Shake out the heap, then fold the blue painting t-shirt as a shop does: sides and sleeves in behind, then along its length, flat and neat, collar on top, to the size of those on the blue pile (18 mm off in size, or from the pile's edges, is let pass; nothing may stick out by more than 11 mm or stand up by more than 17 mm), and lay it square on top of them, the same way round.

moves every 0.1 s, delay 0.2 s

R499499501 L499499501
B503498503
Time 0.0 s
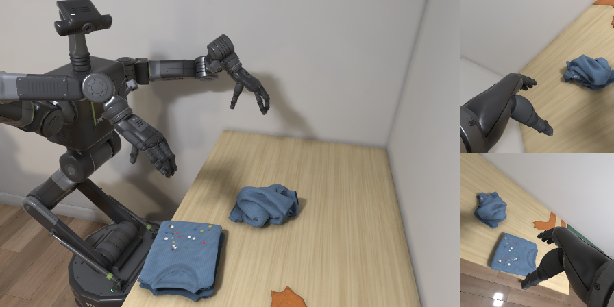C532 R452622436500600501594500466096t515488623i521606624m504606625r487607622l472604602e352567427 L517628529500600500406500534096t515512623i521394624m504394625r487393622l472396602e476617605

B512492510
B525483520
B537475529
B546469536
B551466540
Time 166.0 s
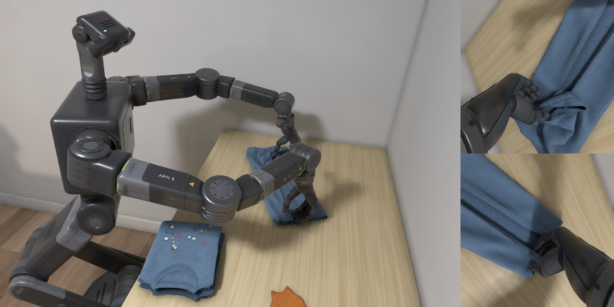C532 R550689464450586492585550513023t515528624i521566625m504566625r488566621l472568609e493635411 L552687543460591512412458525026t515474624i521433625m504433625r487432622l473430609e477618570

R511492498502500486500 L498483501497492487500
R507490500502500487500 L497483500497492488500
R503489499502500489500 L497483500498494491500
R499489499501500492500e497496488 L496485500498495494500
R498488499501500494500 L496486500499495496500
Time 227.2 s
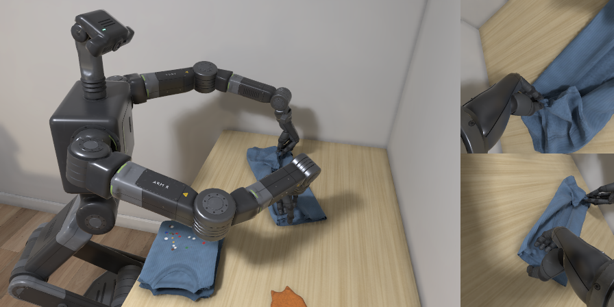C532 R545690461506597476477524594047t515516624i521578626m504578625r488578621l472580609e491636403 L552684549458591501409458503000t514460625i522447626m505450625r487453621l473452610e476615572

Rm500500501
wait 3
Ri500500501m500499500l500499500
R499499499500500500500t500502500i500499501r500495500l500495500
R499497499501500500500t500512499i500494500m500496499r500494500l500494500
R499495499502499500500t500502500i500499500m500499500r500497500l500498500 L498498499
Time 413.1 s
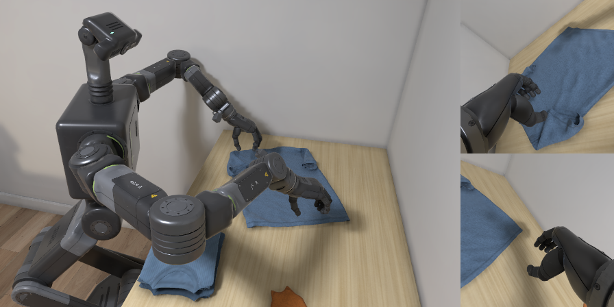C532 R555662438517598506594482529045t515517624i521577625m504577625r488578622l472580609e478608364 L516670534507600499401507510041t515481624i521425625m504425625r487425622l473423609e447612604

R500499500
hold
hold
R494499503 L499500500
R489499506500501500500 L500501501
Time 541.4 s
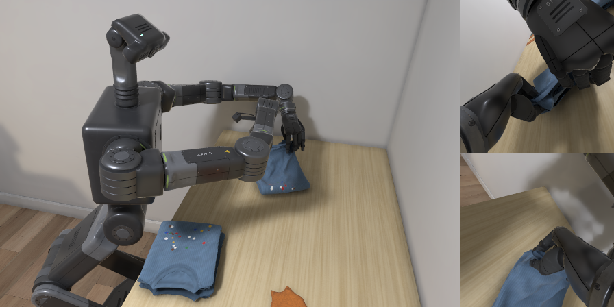C532 R525677535503598480483521596003t514530625i522548625m506550627r487548622l472549609e514626446 L557677540503598479484521596001t516467624i521449626m502452625r488453621l473413610e480636587

hold
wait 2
R500495497 L500496497
R500491495501500500500 L500492495501500500500
R500487493e503492492 L500487492
R500484491502500500500e504491490 L500484491502500500500
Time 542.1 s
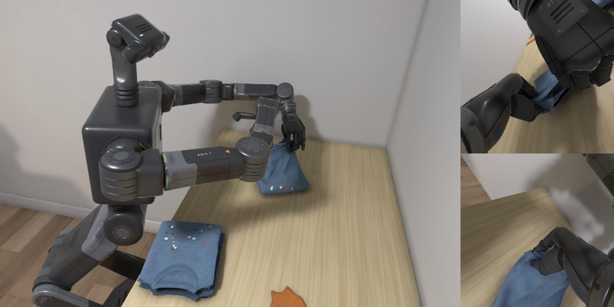C532 R525675534503598480484520597003t514530625i522548625m506550627r487548622l472549609e515625444 L558675539503598480483520597001t516467624i521449626m502452625r488453621l473413610e480635587

R501480490502501500500e505485488 L501481490503500500500
R501478489503501500500e506482486 L501479489503500501500e508487497
R501478488503500500500e505483486 L501478487502501501500
R501478488 L501478488502501500500
R501478488502500500500 L501479488503500500500
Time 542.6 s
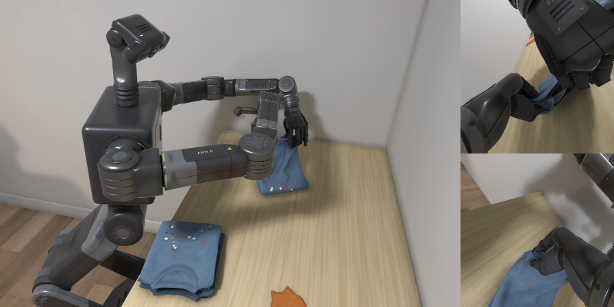C532 R526667530503599483484517597003t514530625i522548625m506550627r487548622l472549609e517619439 L558667535502599484483516597001t516467624i521449626m502452625r488453621l473413610e483631586

R500479488503500500500e504487487 L501479488503500500500
R501478487503500500500e503482484 L501479487503500500500
R501478487503500501500e502484484 L501479487503500501500
R501477487503500501500 L501478486503500501500
R500479487503500501500 L500478486503500501500
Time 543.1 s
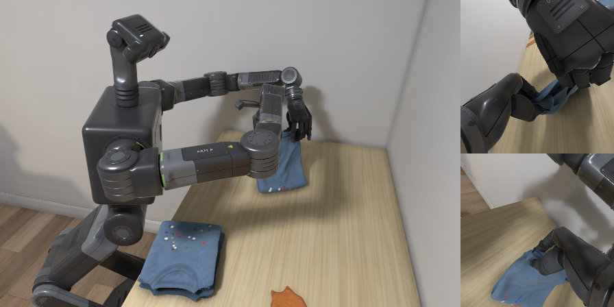C532 R527655524502599489484512598003t514530625i522548625m506550627r487548622l472549609e519610429 L559655528502599489484511598001t517467624i521449626m502452625r488453621l473413610e487624583

R501479487503500500500 L500478488503500500500
R500478489503500500500 L501477489503500500500t504462481
R500477491503500500500 L500478492503500500500
R500477494503500501500 L500477493503500500500
R500477495 L500477495503500500500m503511494
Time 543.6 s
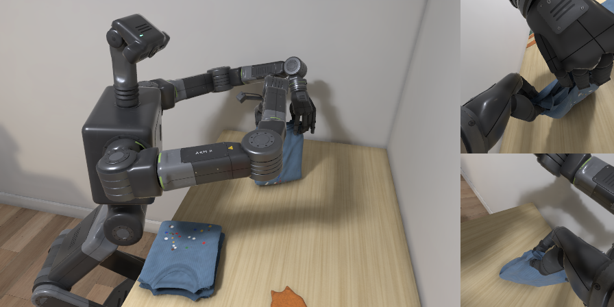C532 R527645519501600494484506598003t514531625i522548625m506550627r487548622l472549609e520607422 L560645523501600494484506598001t517467624i521449626m502452625r488453621l473413610e491619579

R499477495502500500500 L500477495
R499476495502500500500 L499476496502500500500e506484493
R499476496502500500500 L499476496502500500500e505483493
R500477497502500500500 L499477497502500501500m500512493
R499480497 L499480497502500501500
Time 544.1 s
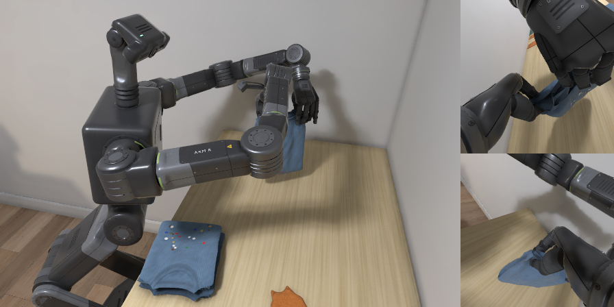C532 R528635517501600498484502599003t514531625i522548625m506550627r487548622l472549609e520604421 L560635522500600498484502599001t517467624i521449626m506451626r488453621l473413610e493613577

R500484498501500500500e498491499 L499484498
R499488499501500500500 L499488499
R499493499 L499493499m503511494
hold
hold
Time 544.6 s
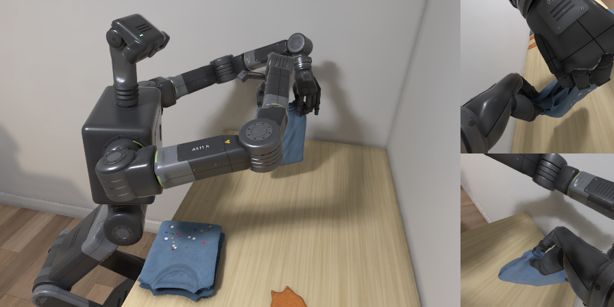C532 R528627517500600500484500599003t514531625i522548625m506550627r487548622l472549609e519600420 L560627521499600499484500599001t517467624i521449626m502452625r488453621l473413610e495607574

hold
hold
hold
hold
hold
L499498499
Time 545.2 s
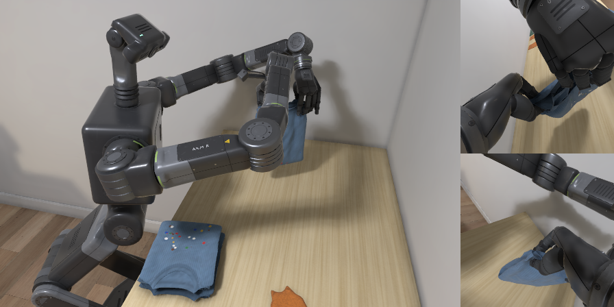C532 R528627517500600500484500599003t514531625i522548625m506550627r487548622l472549609e519599420 L560627521500600499484500599001t517467624i521449626m505451626r488453621l473413610e495607574

hold
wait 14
B498498499
B491494495
B481488490
L496497496501500499500 B472482484
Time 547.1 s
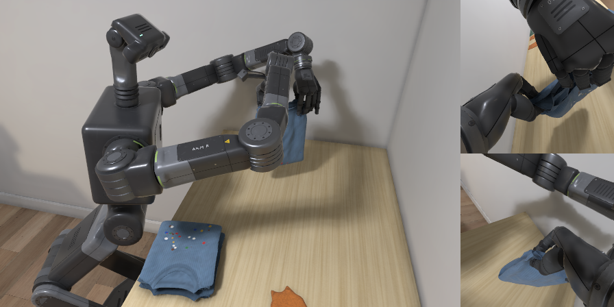C532 R528627516500600500484501599003t514531625i522548625m506550627r487548622l472549609e517599419 L560627521499600499484501599001t517467624i521449626m505451626r488453621l473413610e494607572

B463476480
B455471476
B449467473
B445464470
B442463469
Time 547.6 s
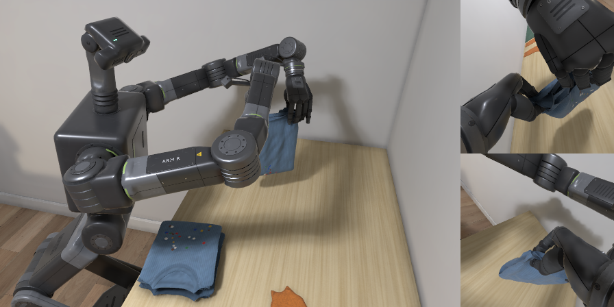C532 R514626496500600500490500600003t514531625i522548625m506550627r487548622l472549609e494599397 L546626498500600500490500600001t517467624i521449626m505451626r488453621l473413610e483607553

B440462468
B441463468
B442464469
B447467471
B451469474
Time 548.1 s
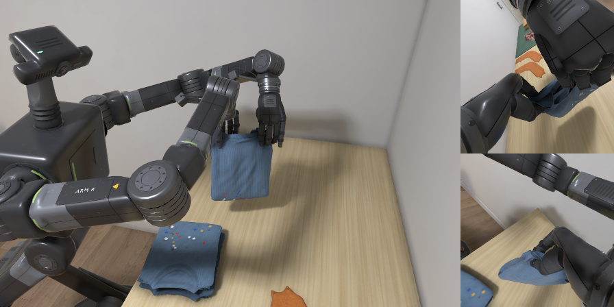C532 R490627468500600500500500600003t514531625i522548625m506550627r487548622l472549609e465599375 L523627467500600500501500600001t517466624i521449626m505451626r488453621l473413610e467607531

B459473477
B467478482
B476485487
B485491492
hold
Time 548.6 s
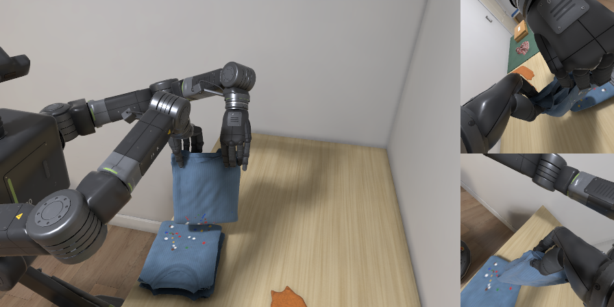C532 R467626446501600500509500600003t513531625i522548625m506550627r487548622l472549609e434600356 L499626442500600500509500600001t518466624i521449626m505451626r488453621l473413610e450607510

hold
hold
hold
hold
hold
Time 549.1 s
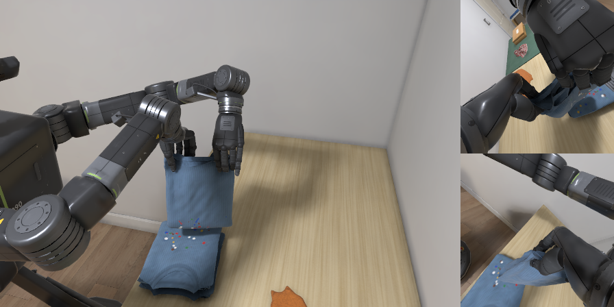C532 R464627443500600500511500599003t513531625i522548625m506550627r487548622l472549609e429600353 L497627439500600500511500599001t518466624i521449626m505452626r488453621l473413610e447607507

hold
hold
hold
hold
hold
